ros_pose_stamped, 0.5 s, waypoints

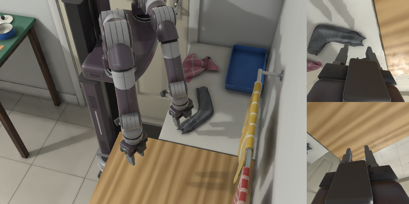R 211 -501 954, 1 -1 -100, -41 -91 0, 40. L 333 -226 871, 8 12 -99, -58 -80 -14, 55. Base. Camera 504 -1157 2070, -20 63 -75, 96 26 -4
right_pose: {position: {x: 0.2107, y: -0.5012, z: 0.9537}, orientation: {x: 0.977, y: -0.211, z: 0.003, w: 0.003}}
right_gripper: {position: 0.0405}
left_pose: {position: {x: 0.3333, y: -0.2260, z: 0.8715}, orientation: {x: -0.949, y: 0.308, z: -0.022, w: 0.068}}
left_gripper: {position: 0.0547}
base: {forward: 0.0000, left: 0.0000, turn_left: 0.000}

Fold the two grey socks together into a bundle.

right_pose: {position: {x: 0.2109, y: -0.5014, z: 0.9535}, orientation: {x: 0.977, y: -0.211, z: 0.003, w: 0.004}}
left_pose: {position: {x: 0.3333, y: -0.2315, z: 0.8343}, orientation: {x: -0.950, y: 0.303, z: -0.021, w: 0.068}}
base: {forward: 0.0001, left: 0.0000, turn_left: 0.000}
